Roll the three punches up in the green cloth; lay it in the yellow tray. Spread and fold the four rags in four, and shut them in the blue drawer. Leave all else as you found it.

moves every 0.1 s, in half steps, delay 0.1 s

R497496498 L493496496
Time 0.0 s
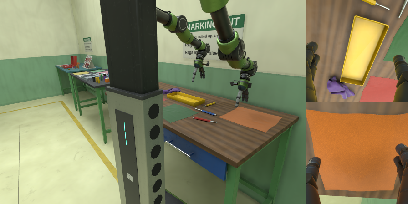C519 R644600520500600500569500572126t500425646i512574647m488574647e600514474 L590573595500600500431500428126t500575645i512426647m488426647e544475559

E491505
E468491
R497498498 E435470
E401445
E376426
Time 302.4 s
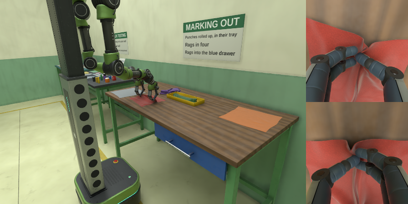C519 R499614602500600500421500439000t500496641i512506644m488502643e440535521 L468614643501600500579500561000t500506642i512493644m488492645e374535609

R513440509t500513493 L510440509
R515436511 L512438508
R515436511 L512436508
R515436511 L512436508
R515436511 L513436509
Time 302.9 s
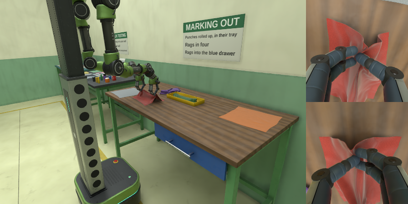C519 R502602604500600500421500439000t500496641i512506644m488502643e441535522 L471602645501600500579500561000t500506642i512493644m488492645e374535610

R516436512 L515436511
R516438512 L516436512
R518440513 L516438512
R515448514 L515446511
R512458511 L510458509
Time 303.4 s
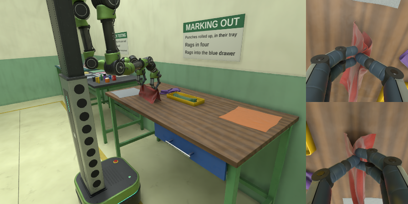C519 R505590607500600500421500439000t500496641i512506644m488502643e443535525 L474590647501600500579500561000t500506642i512493644m488492645e377535611

R506472505 L506474505
hold
hold
Ri500488494
hold
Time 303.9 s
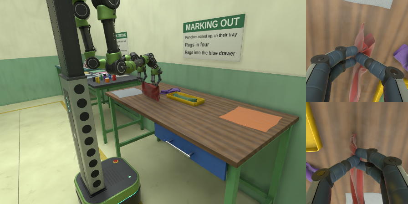C519 R507586608500600500421500439000t500496641i512506644m488502643e443535526 L475585648500600500579500561000t500506642i512493644m488492645e379535611

hold
hold
hold
hold
L499498499
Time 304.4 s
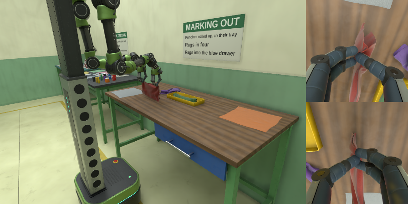C519 R507586608500600500421500439000t500496641i512506644m488502643e444535526 L475585648500600500579500561000t500506642i512493644m488492645e379535611

hold
hold
hold
hold
hold
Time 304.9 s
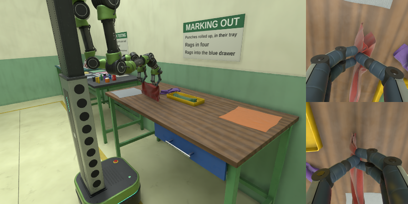C519 R507586608500600500421500439000t500496641i512506644m488502643e444535526 L475585648500600500579500561000t500506642i512493644m488492645e379535611

hold
R497500497 L497500497
R493504493501500499500 L491504495501500499500
R484508488503500497500 L484510488504500496500
R472516480504500493500 L474518481505500491500
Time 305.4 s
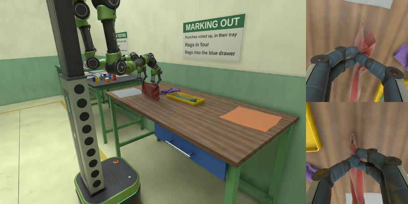C519 R506586608500600500421500439000t500496641i512506644m488502643e443535525 L475586648501600500579499561000t500506642i512493644m488492645e377535611

R463524472507500490500 L465524473507500490500
R458530466508500488500 L458530469508500488500
R456534465509500487500 L458532466509500487500
R455534467511500488500 L456536468509500487500
R456536468511500488500 L458536466509500487500
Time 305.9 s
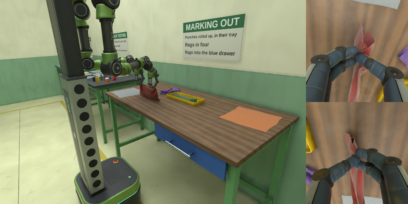C519 R499591602507600505421509439000t500497641i512506644m488502643e436535514 L468591643508600505578491561000t500506642i512493644m488492645e365535607

R456536468511498488500 L458538469509500487500
R459538468509498487500 L459538468509500487500
R458538466511500485500 L458538469511500485500
R458540466511500485500 L458538466512502484500
R458540469512500484500 L458540469512500484500
